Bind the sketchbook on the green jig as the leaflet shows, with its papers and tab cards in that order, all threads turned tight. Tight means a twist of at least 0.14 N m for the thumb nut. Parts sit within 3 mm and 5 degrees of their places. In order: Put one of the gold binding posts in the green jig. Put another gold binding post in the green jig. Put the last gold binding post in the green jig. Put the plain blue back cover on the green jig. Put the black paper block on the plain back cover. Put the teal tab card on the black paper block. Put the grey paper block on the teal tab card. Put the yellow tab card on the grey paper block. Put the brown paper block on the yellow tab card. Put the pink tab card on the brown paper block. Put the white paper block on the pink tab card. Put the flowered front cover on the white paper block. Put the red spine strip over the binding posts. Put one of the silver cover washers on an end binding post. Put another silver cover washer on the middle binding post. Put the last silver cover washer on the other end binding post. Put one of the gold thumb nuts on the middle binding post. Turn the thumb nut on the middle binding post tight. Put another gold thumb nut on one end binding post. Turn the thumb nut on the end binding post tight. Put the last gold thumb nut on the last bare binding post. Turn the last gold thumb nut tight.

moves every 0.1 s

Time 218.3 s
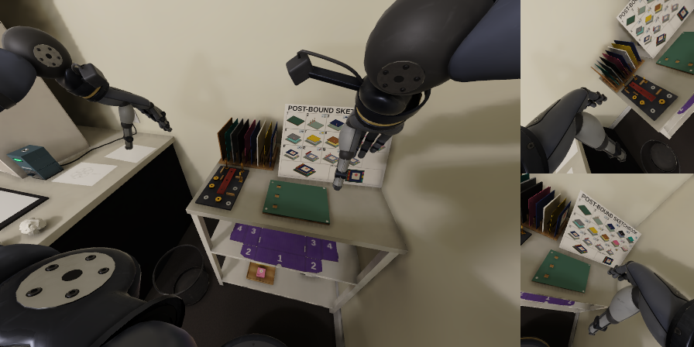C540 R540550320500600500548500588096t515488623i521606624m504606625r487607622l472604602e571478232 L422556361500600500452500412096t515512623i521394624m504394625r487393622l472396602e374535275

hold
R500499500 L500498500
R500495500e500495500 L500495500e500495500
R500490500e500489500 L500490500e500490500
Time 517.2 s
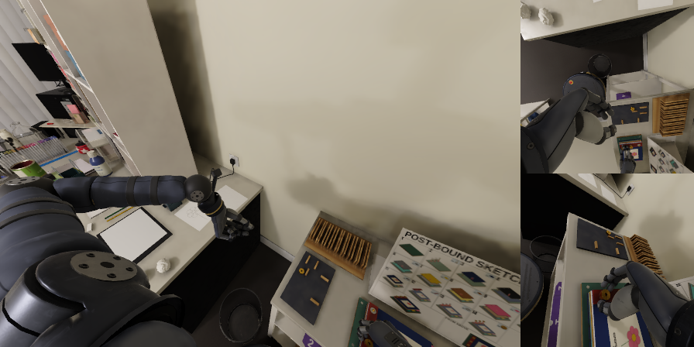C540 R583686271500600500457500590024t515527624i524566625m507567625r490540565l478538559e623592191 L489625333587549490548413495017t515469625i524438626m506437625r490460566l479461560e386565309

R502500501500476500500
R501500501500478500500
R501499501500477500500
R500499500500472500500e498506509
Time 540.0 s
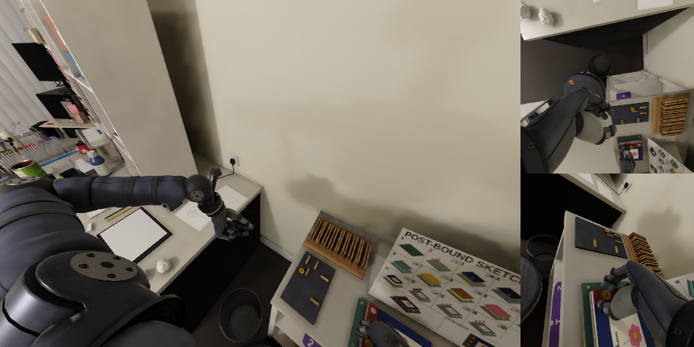C540 R583686271501600500460501592024t515527624i524566625m506566625r490541564l478540558e621594188 L489625333587549490548413495017t515469625i524438626m506437625r490460566l479461560e386565309

R502500501500476501500r500500502
R501500501500478501500r500500502
R501500501500480500500r500500501l501499501
R502500500500482499500
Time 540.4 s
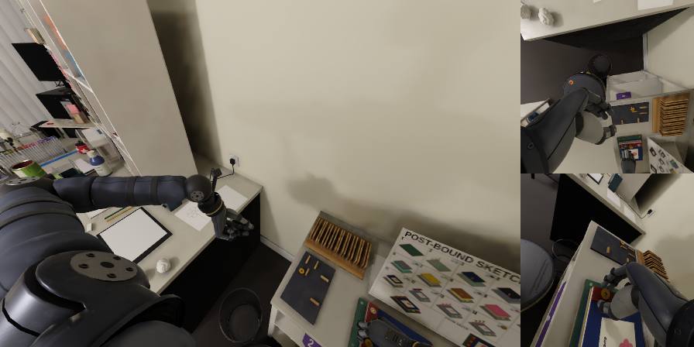C540 R584687271501600500434500575024t515527624i524566625m506566625r490541566l479539559e628584203 L489625333587549490548413495017t515469625i524438626m506437625r490460566l479461560e386565309

R500500500500479500500e500502508
R499499500500472501500
R499499499500463501500
R500500500500453500500
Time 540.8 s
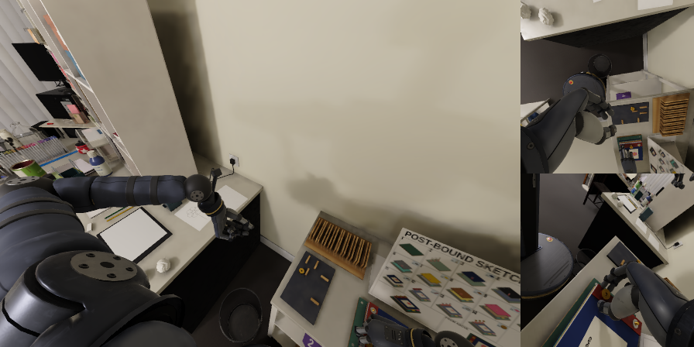C540 R584686271500600500407500536024t515527624i524566625m506566625r490541566l479539560e628587207 L489625333587549490548413494017t515469625i524438626m506437625r490460566l479461560e386565310

R500500501500446500500
R500500502500443500500
R500500501500443500500e489506548
R500500501500443499500
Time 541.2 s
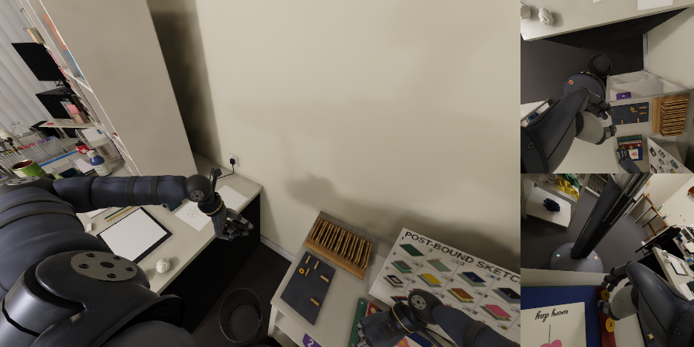C540 R584686271499600501412499453024t515527624i524566625m506566625r490541566l479539560e624591224 L489625333587549490549413495017t515469625i524438626m506437625r490460566l479461560e386565309

R500500501500443499500
R500500500500444499500e485500541
R501500500500451499500t500505500i500495500m500496500
R501500500500464499500
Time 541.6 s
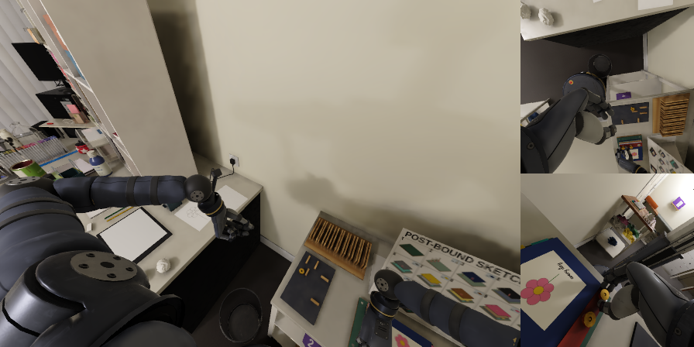C540 R584686271499600500463500407023t515528624i524566625m506566625r490541566l479539560e618591240 L489625333587549490548413495017t515469625i524438626m506437625r490460566l479461560e386565309

R500501500500478499500t500505500m500496500
R500500500500490499500t500499500i500496500m500496500
Rt500505498i499498499m500498499l500500499
Rt501513496i499495498m500496498r500500497l500500498
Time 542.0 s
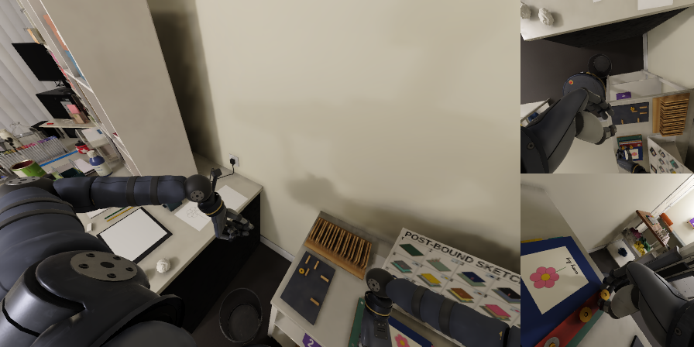C540 R584686271500600500482500402015t515531624i524561625m506562625r490541566l479539559e616591244 L489625333587549490548413495017t515469625i524438626m506437625r490460566l479461560e386565309

Rt501515495l501500497
R500500500t501512497r500500497
R500500499500503500500t501512496i499495498m500495498r500500497l501501497
R500500499500512500500t501512497
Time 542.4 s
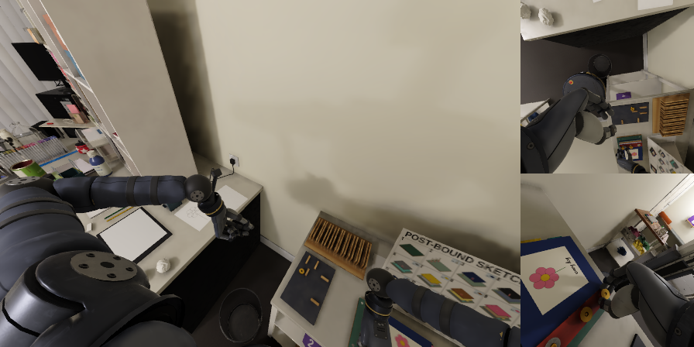C540 R584686271500600500478500402013t515533624i524561625m506562625r490541562l479539556e616591243 L489625333587549490548413495017t515469625i524438626m506437625r490460566l479461560e386565309

R500500499500524500500i499494499r500500497l500500498e506499489
R500500499500539500500t501514496m500494498r500500497l500500498
R500500499500550500500t502516495i498493498l500500498
R500500499500556500500t502516494i498492497m500493497r500501497l500501498e515500460
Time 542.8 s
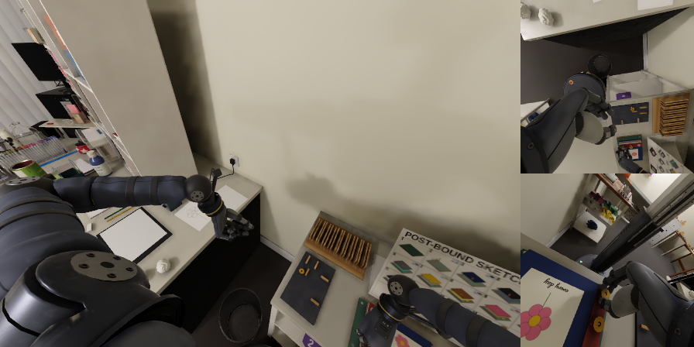C540 R584687271500600500425500434013t514533624i524560625m506562625r491540559l479540553e620592234 L489626333587549490548413495017t515469625i524438626m506437625r490460566l479461560e386565309

R500500499501558500500l500501498
R500500499501558500500r499501498
R500500500501557501500t503516495r499501499l500501499e510493454
R500500500501555501500
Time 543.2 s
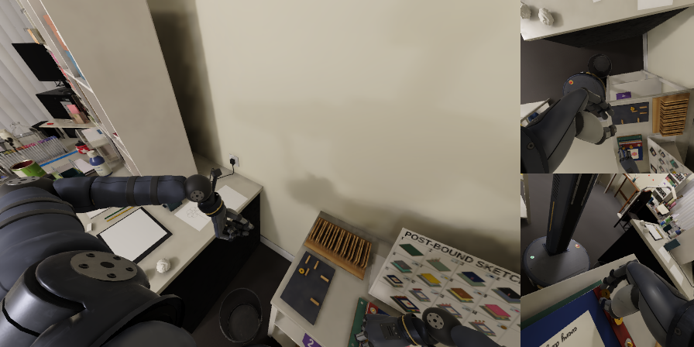C540 R584687271500600499401500514012t514533624i524560625m506561624r490542557l479541551e626590215 L489625333587549490548413495017t515469625i524438626m506437625r490460566l479461560e386565310

R500500500501550500500
R500500500501540500500t504516495r500501499
R500500500500531500500e504490488
R501500500500524500500
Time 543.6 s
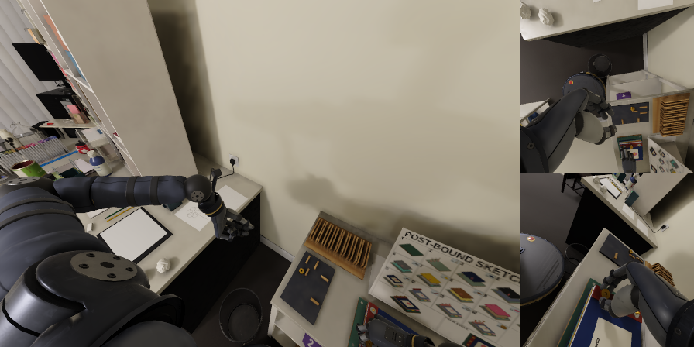C540 R584687271500600500422500562012t514534624i524560625m506562624r490542556l478541551e628586204 L489625333587549490548413495017t515469625i524438626m506437625r490460566l479461560e386565310

R501500500500520500500
R500500500500519500500
R499500500500518500500
R499500500500517500500
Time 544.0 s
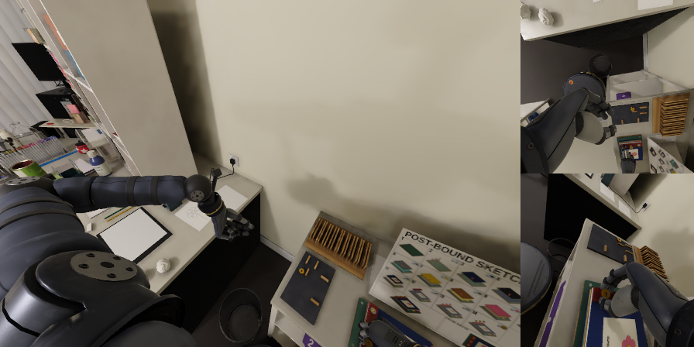C540 R584687271500600500445500584012t514534624i524560625m506562624r490543556l478541551e627586200 L489625333587549490548413495017t515469625i524438626m506437625r490460566l479461560e386565309

R500500500500517500500
R500500500500518500500
R500500501500519500500
R500500501500521500500
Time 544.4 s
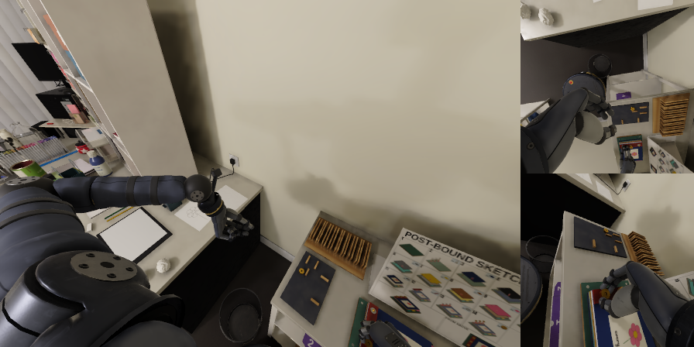C540 R584687271499600499470500595012t514533624i524560625m506562624r490543556l478541551e622594189 L489625333587549490548413495017t515469625i524438626m506437625r490460566l479461560e386565309

R500500500500524499500
R500500500500527499500
R500500501501530500500
R501500501501534500500
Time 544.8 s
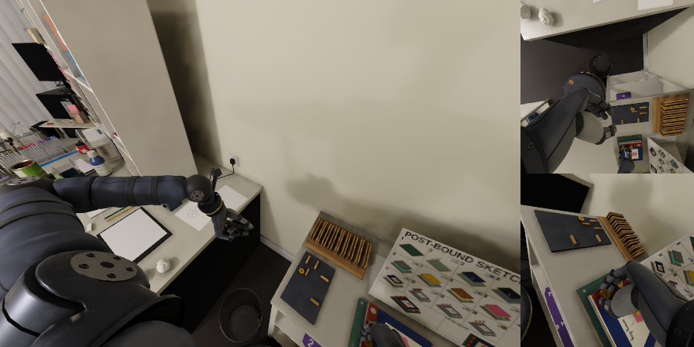C540 R584687271499600500512500599012t514533624i524560625m506562624r490543556l478541551e612604180 L489625333587549490548413495017t515469625i524438626m506437625r490460566l479461560e386565309

R501500501500539499500e463533488
R501500501500544499500
R501500501500548499500
R501500501499551500500e443540512
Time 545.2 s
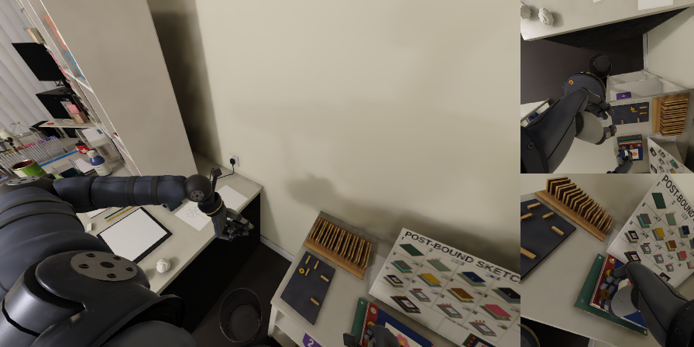C540 R584686271499600500572500569012t514533624i524560625m506561624r490543556l478541551e592619176 L489625333587549490548413495017t515469625i524438626m506437625r490460566l479461560e386565310

R501500500499552500500t505516495
R502500500499551499500
R502500500499550499500e448526535
R501500500499548499500
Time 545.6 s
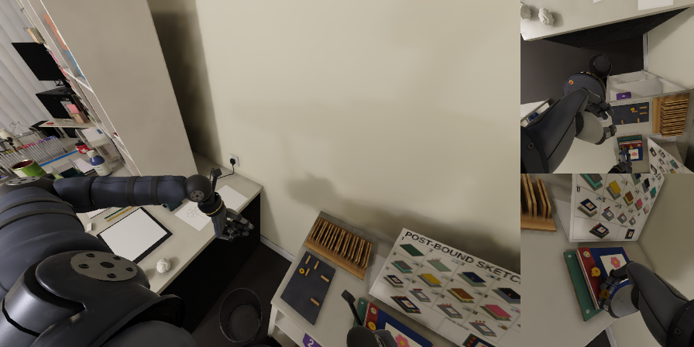C540 R584686271499600501600501499013t515533624i524560625m506561624r490543556l478541551e568633188 L489625333587549490548413495017t515469625i524438626m506437625r490460566l479461560e386565309

R501500500499542499500
R501500500499532500500
R501500499500521500500e487503520
R501500499500510500500
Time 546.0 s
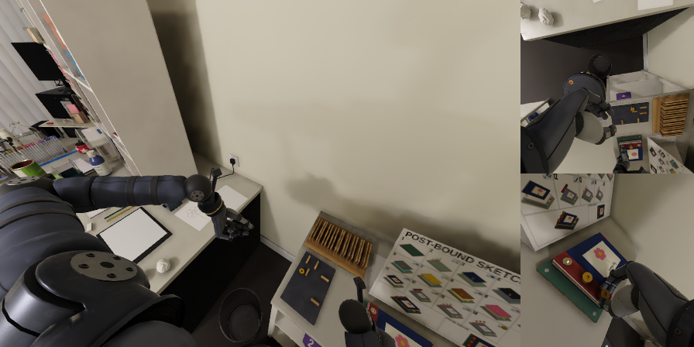C540 R584686271500600500591500459013t515533624i524560625m506561624r490543556l478541551e555637200 L489625333587549490548413495017t515469625i524438626m506437625r490460566l479461560e386565309

hold
hold
R501500499500497500500t503511497i499496499m500496499
R501500499500494500500t500502500i500499500m500499500
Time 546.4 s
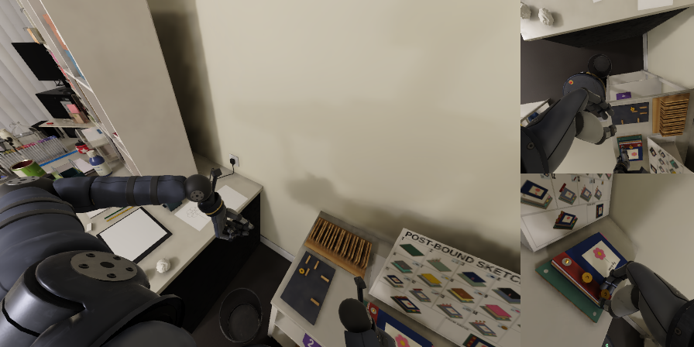C540 R584686271500600500591500459013t515532624i524560625m506561624r490543556l478541551e555637201 L489625333587549490548413495017t515469625i524438626m506437625r490460566l479461560e386565309

R501500499500488500500t500499500i500501500m500501500
R501500499500480500500t500498500i500503500m500503500
R500500500500465500500t500497500i500504500m500504500
R500501500500452500500e545485460
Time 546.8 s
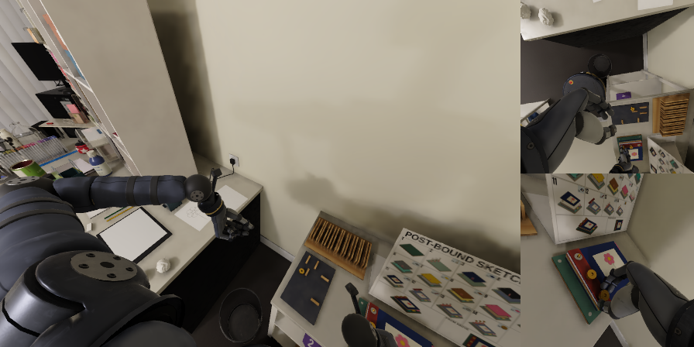C540 R584686271500600500599500487019t515529625i524563625m506563625r490543556l478541551e561635193 L489625333587549490548413495017t515469625i524438626m506437625r490460566l479461560e386565309

R500501499500445500500t500499499m500501500
R499500499500443501500e563468463
R498500499500442501500t500501499
R498500500500442501500
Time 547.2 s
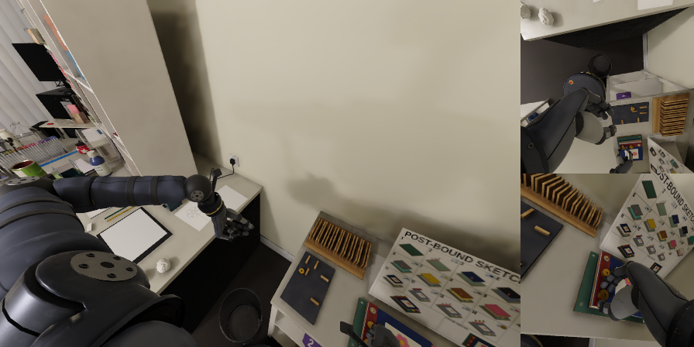C540 R584687271501600500576500564022t515527624i524564625m506565625r490543556l478541551e587623178 L489625333587549490548413494017t515469625i524438626m506437625r490460566l479461560e386565310

R498500499500443501500e564453494
R498499499500445501500
R499500498500451501500i500501500m500501500r500500503l500500503
R499500498501457502500r500499503l500499503
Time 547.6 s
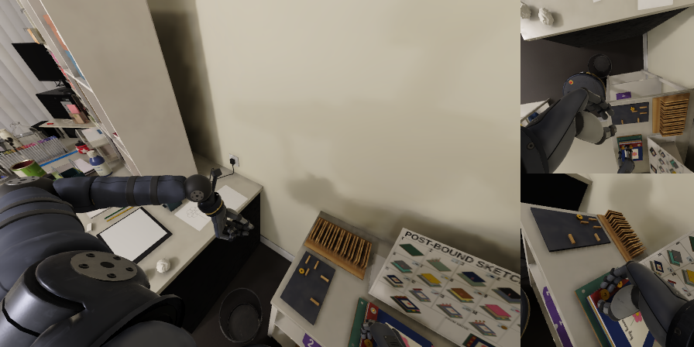C540 R584687271501600499500501600022t515528624i524565625m506565625r490542557l478541553e611605180 L489625333587549490548413495017t515469625i524438626m506437625r490460566l479461560e386565309

R499499498501462502500t500500501i500502500
R500499499500467501500r500497504l500500502
R500500499500471501500r500498504l501498503
R500500499500474501500m500501501r500498504l501498503
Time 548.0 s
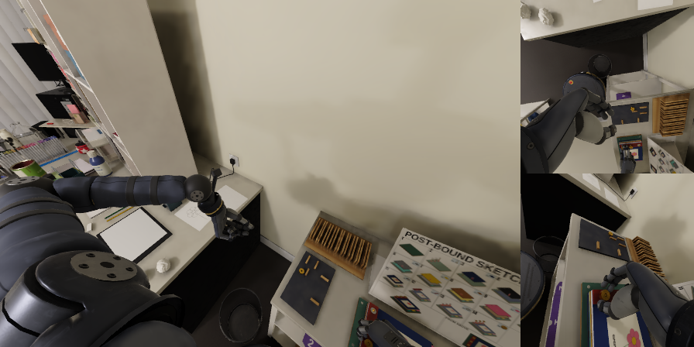C540 R584687271500600500454500589023t515528625i524566625m506566625r490540562l478539556e623592192 L489625333587549490548413495017t515469625i524438626m506437625r490460566l479461560e386565309

R501499498500478500500r500500502l501499504e518472537
R501499498500481500500r500500502l500500502e513477534
R502500499500484500500l500500502
R501500500500483500500r500500502l500500501e502497512
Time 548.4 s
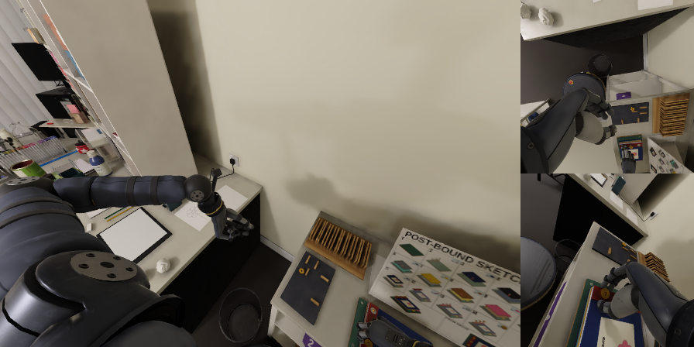C540 R584687271501600500431500572023t515528625i524566625m506566625r490539565l479539559e629582205 L489625333587549490548413495017t515469625i524438626m506437625r490460566l479461560e386565309

R500500500500477500500r500501501e496510501
R499500499500470501500r500501501
R499500499500461501500
R499500501500454500500t500505500i500498501m500496500
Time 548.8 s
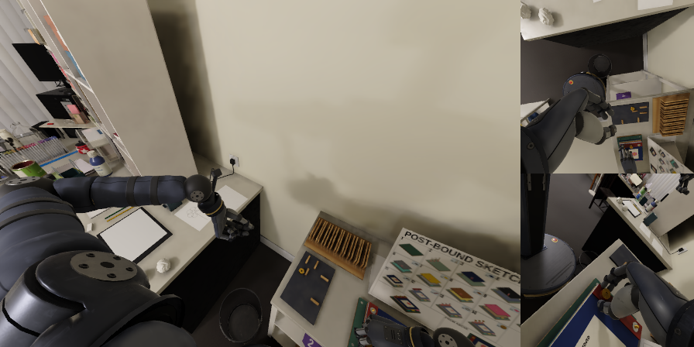C540 R584687271500600500404500529023t515528625i524566625m506566626r490540566l479539559e627587209 L489625333587549490548413494017t515469625i524438626m506437625r490460566l479461560e386565310

R500499502500460500500t500506500i500496501m500494500
R500499501500473500500t500506500i500495500e497503523
R500500499500486500500t500503499i499498499m500499499
R500500499500495499500t500510497i499496499m500497498r500500499l500500499
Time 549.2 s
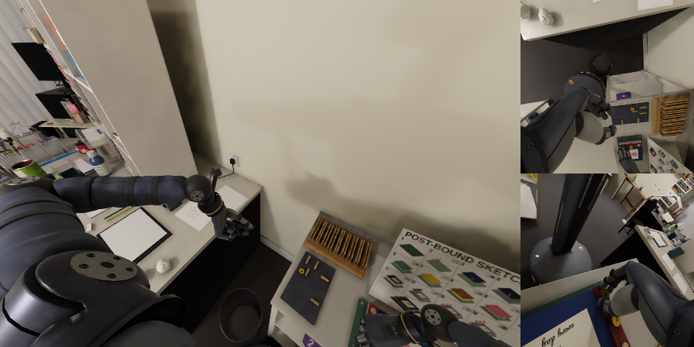C540 R584686271500600500400500495016t516531625i524563625m506562626r490540566l479539559e626589217 L489626333587549490548413495017t515469625i524438626m506437625r490460566l479461560e386565309

Rt501516494i499494498m500494497r500500497l501500497
Rt501518494i499492498m500492497
R500500500500501500500i499492497m500491496r500500497
R499500500500507500500t500515495i499493498m500492497r500500497l501501497
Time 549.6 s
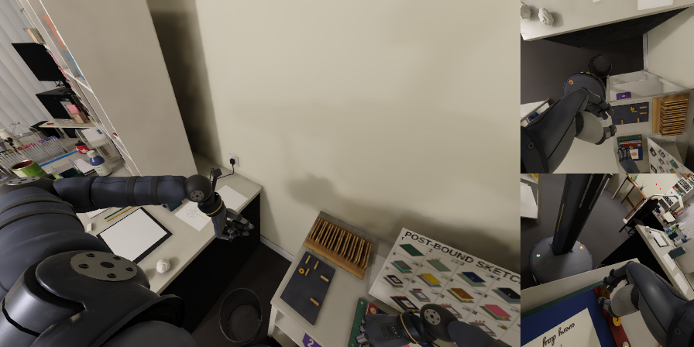C540 R584687271500600500400500496013t516533624i524561625m507562625r490540562l479539556e626589217 L489625333587549490548413495017t515469625i524438626m506437625r490460566l479461560e386565309

R499500500500516500500t499512496i499495498m499493497
R500500499500529500500m499494498r500500497
R500500500500540500500i499496499r500500497l500500498
R500499500500539500500t503513496l500500498e505490478
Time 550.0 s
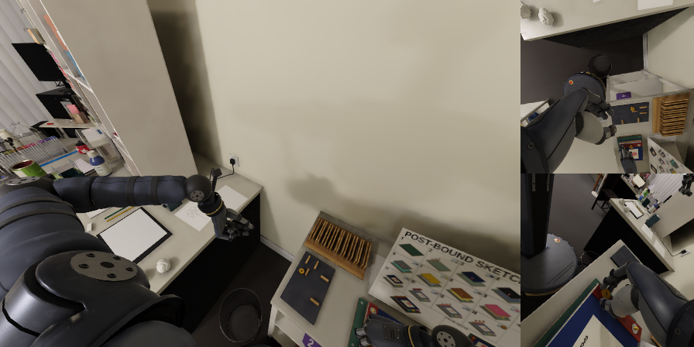C540 R584687271500600499409501542013t512534624i524560625m506563625r490540559l479540553e627588209 L489625333587549490548413495017t515469625i524438626m506437625r490460566l479461560e386565310

R500499500501532500500
R500500501501526500500t506513497m500492497r500501498l500501498
R501500501500521500500
R501500500500518500500t506514496i499495499m500492497
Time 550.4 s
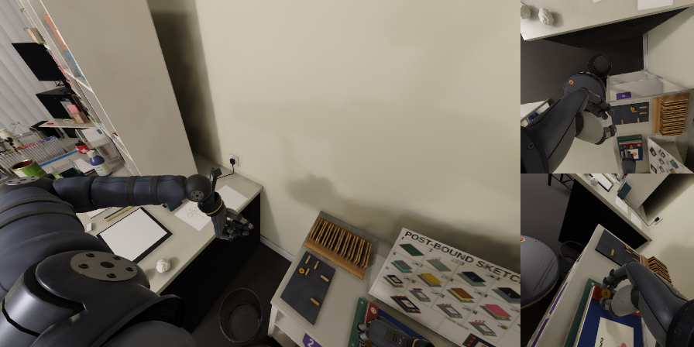C540 R584686271500600500428500570012t513534624i524561625m506562625r491541557l479541551e629584204 L489625333587549490548413495017t515469625i524438626m506437625r490460566l479461560e386565310

R500500500500517500500i498494498r499501499l500501499
R499500501500516501500t506515495m500491496r499502499
R499500501500515501500t506514496
R500500500500515500500
